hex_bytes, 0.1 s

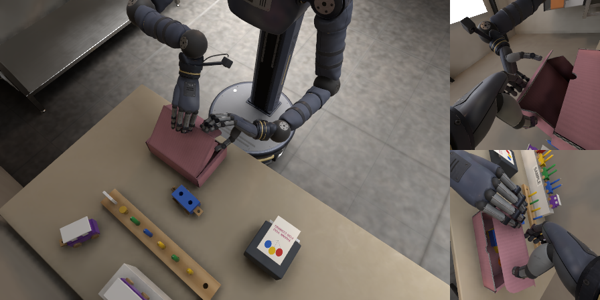R -113 729 487, -30 95 -1, 9 1 -100, 70, tips 15 4 124, 20 90 125, 4 89 125, -12 90 122, -27 91 108. L -35 754 432, -84 22 -50, 48 74 -47, 69, tips 14 -5 124, 21 -91 125, 4 -87 125, -12 -82 122, -27 -84 109. Base. Camera 898, 1 89 46, 100 -1 0

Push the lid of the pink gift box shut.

81280180E7FB80480546280080080080080080080080080080080080080080080077F8308577BC8AA851503800800800800800800800800800800800800800800800800800800
